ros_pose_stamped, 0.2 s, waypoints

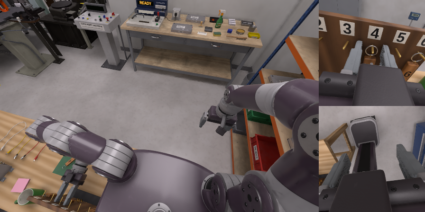R 314 -151 1271, 0 0 -100, 0 -100 0, 94. L -137 452 1060, -100 0 -8, 0 100 -2, 38. Base. Camera 8 21 1802, 55 15 -82, 26 -97 0
right_pose: {position: {x: 0.3138, y: -0.1507, z: 1.2715}, orientation: {x: 1.000, y: 0.000, z: 0.000, w: 0.000}}
right_gripper: {position: 0.0940}
left_pose: {position: {x: -0.1371, y: 0.4515, z: 1.0603}, orientation: {x: -0.008, y: -0.734, z: 0.006, w: 0.679}}
left_gripper: {position: 0.0383}
base: {forward: 0.0000, left: 0.0000, turn_left: 0.000}

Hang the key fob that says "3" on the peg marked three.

right_pose: {position: {x: 0.3144, y: -0.1506, z: 1.2713}, orientation: {x: 1.000, y: 0.000, z: -0.001, w: 0.000}}
left_pose: {position: {x: -0.1371, y: 0.4511, z: 1.0603}, orientation: {x: -0.008, y: -0.734, z: 0.005, w: 0.679}}
base: {forward: 0.0002, left: 0.0000, turn_left: 0.000}
